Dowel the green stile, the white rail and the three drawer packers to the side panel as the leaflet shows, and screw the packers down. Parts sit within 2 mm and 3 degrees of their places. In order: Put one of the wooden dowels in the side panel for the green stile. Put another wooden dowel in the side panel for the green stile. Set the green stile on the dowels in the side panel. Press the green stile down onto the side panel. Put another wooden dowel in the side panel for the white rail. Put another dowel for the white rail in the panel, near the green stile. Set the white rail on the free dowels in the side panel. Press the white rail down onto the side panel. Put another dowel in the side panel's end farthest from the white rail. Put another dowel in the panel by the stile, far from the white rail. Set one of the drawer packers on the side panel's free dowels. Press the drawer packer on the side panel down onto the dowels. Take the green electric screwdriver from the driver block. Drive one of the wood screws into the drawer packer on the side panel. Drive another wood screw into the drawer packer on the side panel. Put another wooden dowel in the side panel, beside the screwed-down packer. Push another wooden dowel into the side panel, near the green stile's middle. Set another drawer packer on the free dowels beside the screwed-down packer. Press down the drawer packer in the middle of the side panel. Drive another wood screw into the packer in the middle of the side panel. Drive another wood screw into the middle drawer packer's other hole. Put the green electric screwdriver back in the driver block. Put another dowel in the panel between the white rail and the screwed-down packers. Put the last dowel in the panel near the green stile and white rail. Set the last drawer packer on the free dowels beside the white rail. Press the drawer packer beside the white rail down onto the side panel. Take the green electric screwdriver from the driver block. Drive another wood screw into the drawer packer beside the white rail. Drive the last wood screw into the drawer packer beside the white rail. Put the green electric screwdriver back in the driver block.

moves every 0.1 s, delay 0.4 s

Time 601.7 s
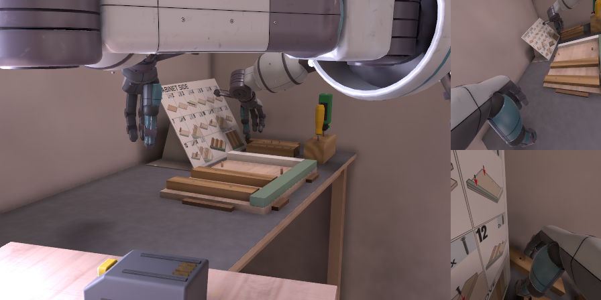C512 R528587734509598519544479587064t522516653i530600654m506600655e600502635 L460550512500600500539500408060t521482654i529402655m506402654e460494373

Rt501515500i500501501m500517499
Ri500504501
Ri500504501
Ri500505500
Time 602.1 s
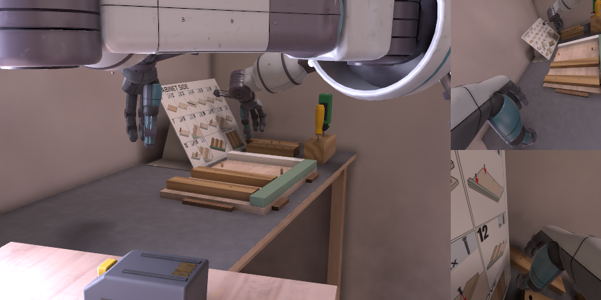C512 R528588734509598519545479587061t523531654i530608655m506616656e600503634 L460550512500600500539500408060t521482654i529402655m506402654e460494373

Ri500506500
Ri500506500
Ri500505500
Ri500507499
